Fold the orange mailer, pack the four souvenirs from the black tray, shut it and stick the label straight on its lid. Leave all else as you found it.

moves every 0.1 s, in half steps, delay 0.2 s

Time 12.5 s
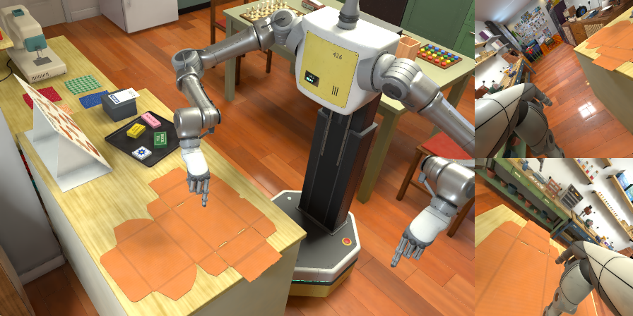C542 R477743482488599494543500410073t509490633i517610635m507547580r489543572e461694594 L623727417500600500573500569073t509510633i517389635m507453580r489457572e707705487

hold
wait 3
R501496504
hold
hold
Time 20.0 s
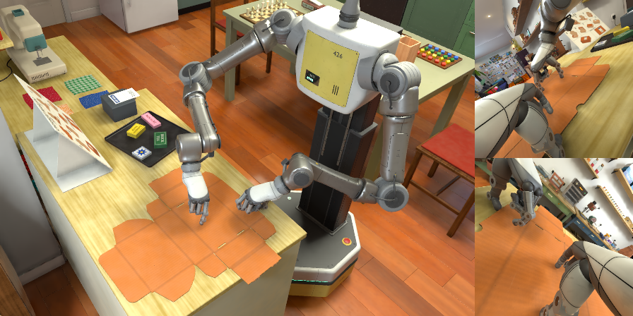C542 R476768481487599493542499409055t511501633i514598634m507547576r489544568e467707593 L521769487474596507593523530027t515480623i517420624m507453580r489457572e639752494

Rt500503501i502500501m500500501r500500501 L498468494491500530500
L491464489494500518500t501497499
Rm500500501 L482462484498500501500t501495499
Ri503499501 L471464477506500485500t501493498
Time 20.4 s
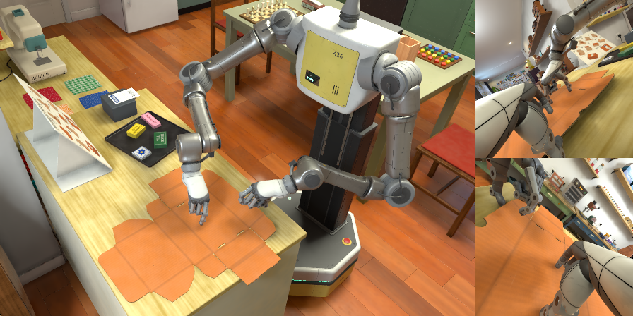C542 R476768481486599493542500409055t511502634i513599635m507547577r489544569e467707593 L520762486454589500585544528030t514483623i517420624m507453580r489457572e647755502

L463468471510500474500
R500540510r500500501 L458476467511500466500t502491498
Rt500501500 L455486464511500463500t502490498
R503540510 L455496464509500470500t502489498
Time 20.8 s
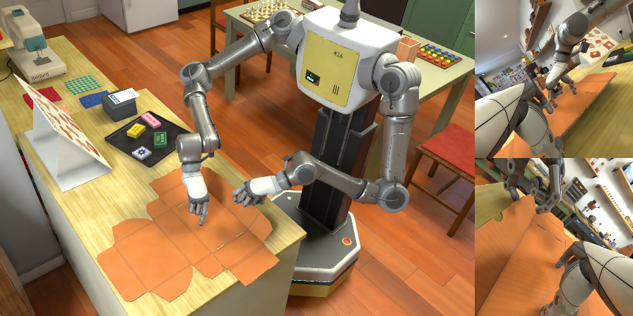C542 R476768481486599493542500409054t511503634i513599635m507547578r489544569e467707592 L514755480468595505591529530031t514484622i517420624m507453580r489457572e633749488

L457510463505500483500
L458520464502500493500t501492500
L462524466
L468526470
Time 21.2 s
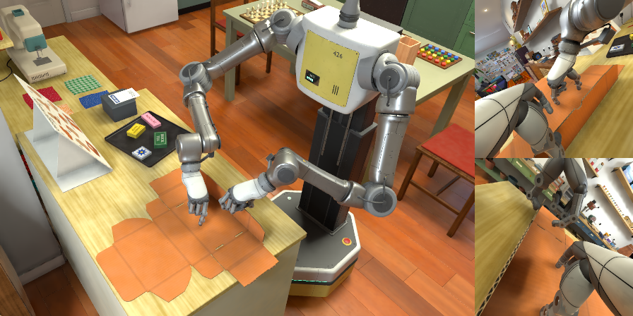C542 R476768481486599493542500409054t511503633i513599635m507547578r489544570e467707592 L507756474481598509594515531024t515477621i517420624m507453580r489457572e622744479

L472532471t500497501
L478528479t500499501
L490518490t500501502
Lt500502502
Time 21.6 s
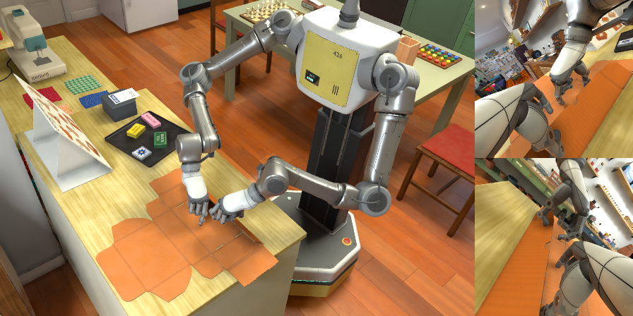C542 R476768481486599493542500409054t511503633i513600635m507547578r489544570e467707592 L500761468482598509594514531021t516474621i517420624m507453580r489457572e616742478

Lt499502502
Lt499503502
L514502499496496498500t499504502
L541492500491486495500t499505502
R503540510 L560486501487480493500t499504501
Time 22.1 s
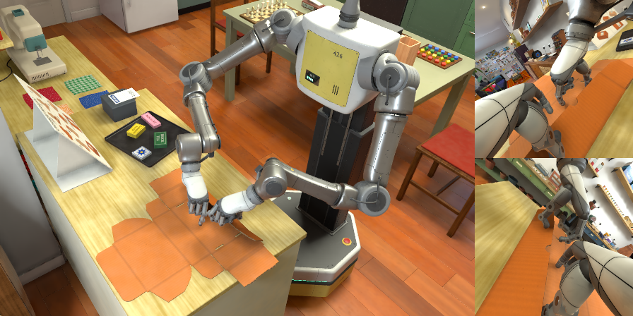C542 R476768481486599493542500409054t511503633i513600635m507547578r489544570e467707592 L499761467482598509594515531022t516475621i517420624m507453580r489457572e616742478

L568490499484478493500
L569502493484478493500
L571514489487480493500
L567518481488482492500t500499499
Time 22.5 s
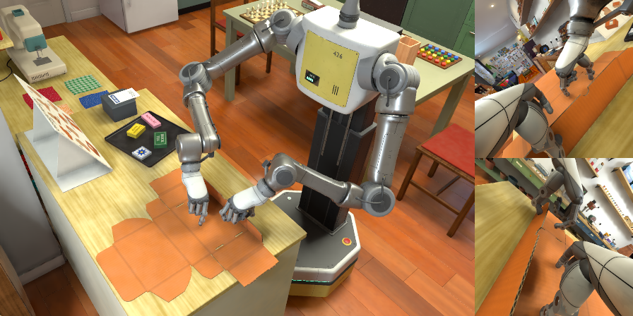C542 R476768481486599493542500409054t511503633i513600635m507547578r489544570e467707593 L511759467485599498590514541027t515480623i517420624m507453580r489457572e622745481

L558516476490484490500
L527504470492488493500t500499499
L485484463
L452474469
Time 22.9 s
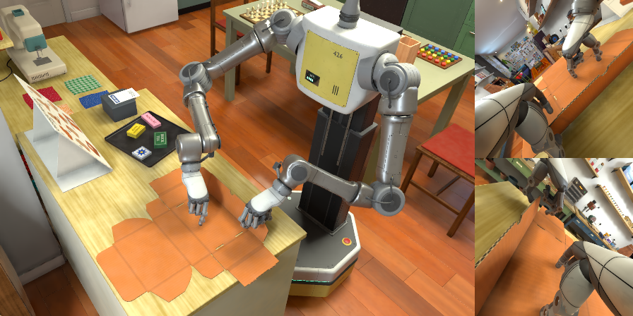C542 R476768481486599493542500409055t511502633i513599635m507547578r489544570e467707593 L526762462492599486584514553026t515479622i517420624m507453580r489457572e632748485

L433472490
L430478515
L434488536t500498500
L445498553t501496500
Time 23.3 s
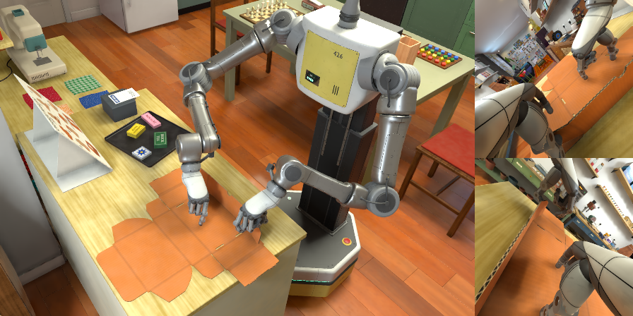C542 R476768481486599493542500409055t511502633i513599635m507547578r489544570e467707593 L518758457493599485583514554028t515481622i517420624m507453580r489457572e623745481

L458508565t501492500e460508527
L478516564t501494499
L497520557
L505518537
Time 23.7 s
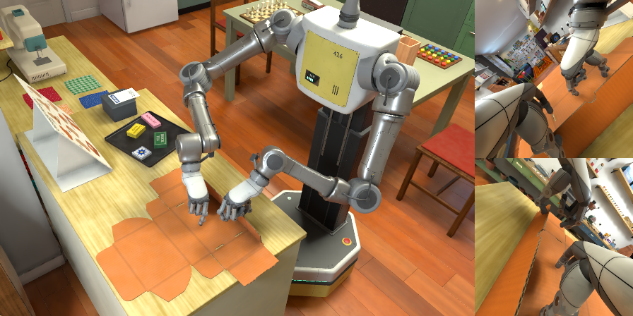C542 R476768481486599493542499409055t511502633i513599635m507547578r489544570e467707593 L506757468493599485583514554027t515480623i517420624m507453580r489457572e611745485

hold
L492498481500504500500
L479488440500510500500
L471486413500518500500t500499500
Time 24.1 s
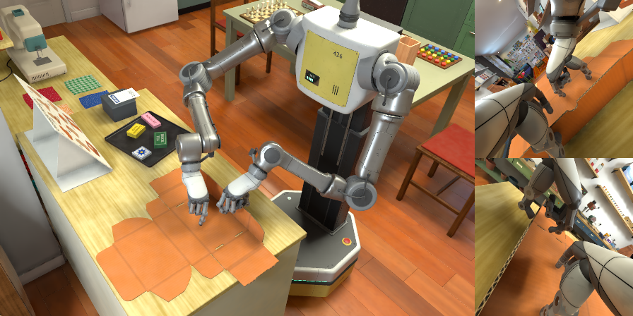C542 R476768481486599493542500409055t511502633i513599635m507547578r489544570e467707593 L506759476493599485583514554024t515477622i517420624m507453580r489457572e611748490

L467494406499526498500
L468502410499530498500t500498500
L474508421497534500500
L482512427498538501500t500500501
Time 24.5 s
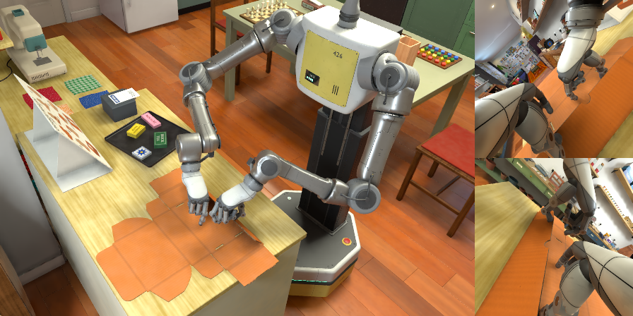C542 R476768481486599493542500409055t511502633i513599635m507547578r489544570e467707593 L500757461492599485589514543026t515479622i517420624m507453580r489457572e609741479

L489512432498538501500
L491512435498536501500t500501500
L490514436498536501500t500501500
L490514436498538501500
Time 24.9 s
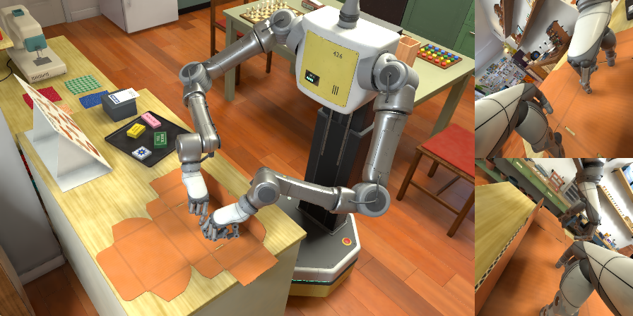C542 R476768481486599493542500409055t511502633i513599635m507547578r489544570e467707593 L496760444489598486598513514025t515478622i517420624m507453580r489457572e611729464

L490514436498538501500
L490514434498536501500
L490512434500536500500
L491508451500528500500
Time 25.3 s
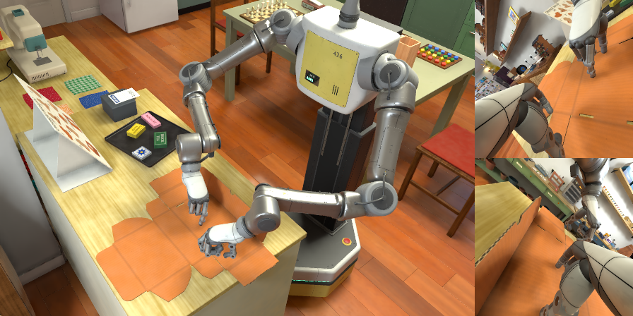C542 R476768481486599493542500409055t511502633i513599635m507547578r489544570e467707593 L493763431485598489598514487025t515478622i517420624m507453580r489457572e608716456

L494502477
L499500496
L500500500500500500500
L500502500
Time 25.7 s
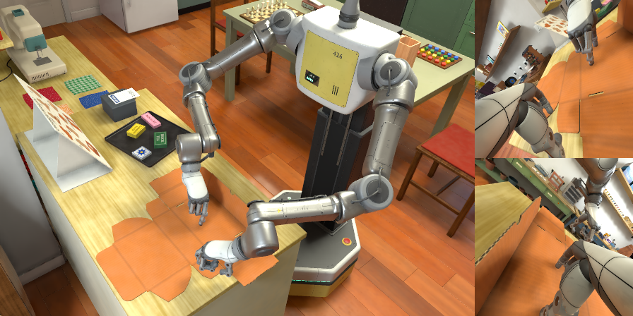C542 R476768481486599493542499409055t511502633i513599635m507547578r489544570e467707593 L492764422483598491595514471026t515478622i517420624m507453580r489457572e603711454

hold
L495508497500502500500
L485520491500506500500
L480526491500506500500
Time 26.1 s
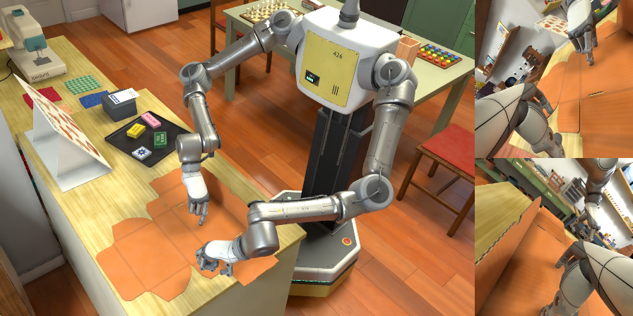C542 R476768481486599493542499409055t511502633i513599635m507547578r489544570e467707593 L492764422483598491595514471026t515478622i517420624m507453580r489457572e603711454

L481526492499506498500
L485522497
L490516500500502500500
L492510506
